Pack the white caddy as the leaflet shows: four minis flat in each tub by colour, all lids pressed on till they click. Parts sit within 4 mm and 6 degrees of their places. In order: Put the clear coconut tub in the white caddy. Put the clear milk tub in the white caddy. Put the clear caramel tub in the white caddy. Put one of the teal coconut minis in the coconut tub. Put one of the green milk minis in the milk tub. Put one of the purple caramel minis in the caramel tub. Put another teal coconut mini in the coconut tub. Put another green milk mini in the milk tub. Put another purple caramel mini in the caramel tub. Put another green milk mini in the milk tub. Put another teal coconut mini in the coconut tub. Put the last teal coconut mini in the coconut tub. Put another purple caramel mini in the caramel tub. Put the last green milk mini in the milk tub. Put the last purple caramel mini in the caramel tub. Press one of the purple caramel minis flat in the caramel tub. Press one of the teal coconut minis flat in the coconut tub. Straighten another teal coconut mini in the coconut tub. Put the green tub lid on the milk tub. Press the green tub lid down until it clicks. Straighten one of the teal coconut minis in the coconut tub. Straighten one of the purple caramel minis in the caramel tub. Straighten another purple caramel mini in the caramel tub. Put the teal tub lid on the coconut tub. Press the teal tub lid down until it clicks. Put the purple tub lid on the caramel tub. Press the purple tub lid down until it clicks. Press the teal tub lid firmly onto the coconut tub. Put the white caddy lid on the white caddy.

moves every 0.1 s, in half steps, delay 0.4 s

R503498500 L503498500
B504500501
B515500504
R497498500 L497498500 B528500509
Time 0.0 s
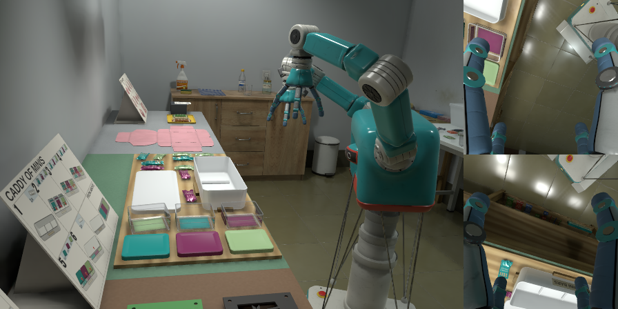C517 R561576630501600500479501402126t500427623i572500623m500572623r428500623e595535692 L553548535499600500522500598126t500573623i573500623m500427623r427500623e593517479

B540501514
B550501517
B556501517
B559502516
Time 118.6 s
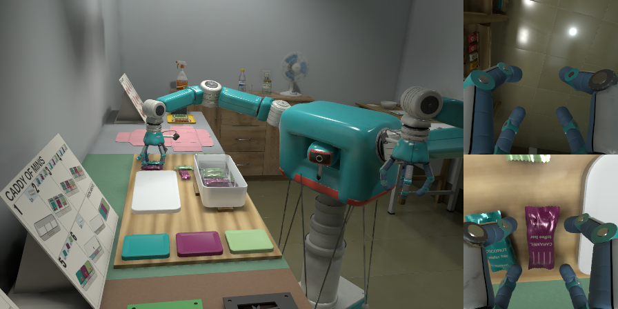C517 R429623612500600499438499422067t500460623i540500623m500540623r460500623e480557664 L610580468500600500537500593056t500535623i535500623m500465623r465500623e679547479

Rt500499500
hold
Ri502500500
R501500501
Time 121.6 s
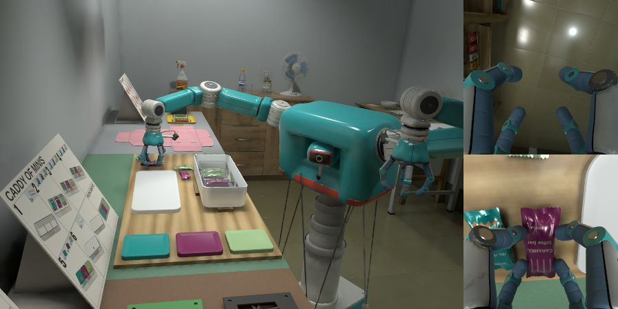C517 R429620612500600500438499422045t500471622i529500622m500530623r470500622e480557664 L610580468500600500537500593056t500535623i535500623m500465623r465500623e679547479

R592462439486496497500
R602480432483496497500e507484510
R607492429482496496500e507486507
R606496431480496494500e503492500
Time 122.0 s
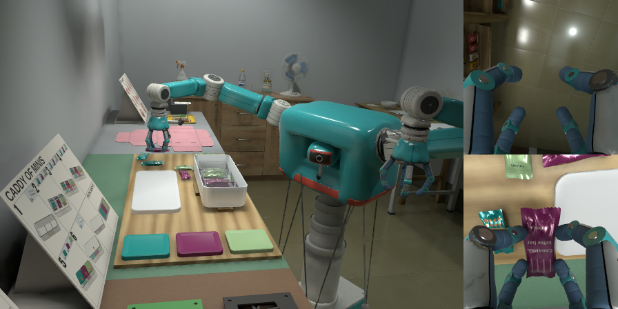C517 R436604607500600498438498422045t500471622i529500622m500530623r470500622e482550665 L610580468500600500537500593056t500535623i535500623m500465623r465500623e679547479

R606498431479496496500e500496494
R606500431480496497500e499494484
R607502432482498499500e497496475
R603512434484498499500e496498465
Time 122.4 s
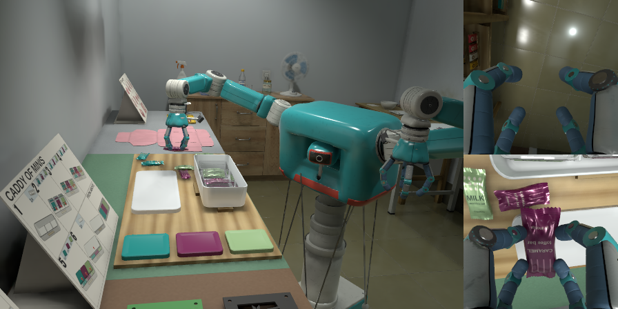C517 R457599592502599486440490420045t500471622i529500622m500530623r470500622e484546667 L610580468500600500537500593056t500535623i535500623m500465623r465500623e679547479

R592524439486496497500e494502458
R564534456
R538538476496500499500
R517526492
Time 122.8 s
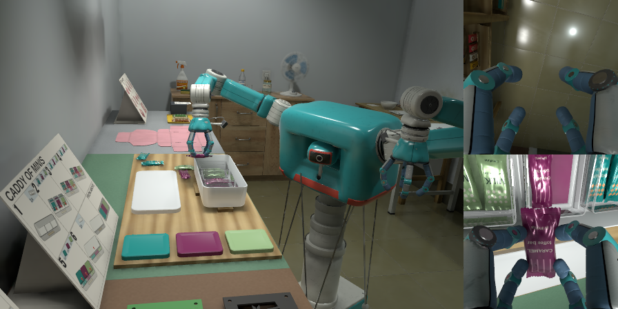C517 R481600576504596472442479421045t500471622i529500622m500530623r470500622e484545664 L610580468500600500537500593056t500535623i535500623m500465623r465500623e679547479

hold
hold
hold
hold
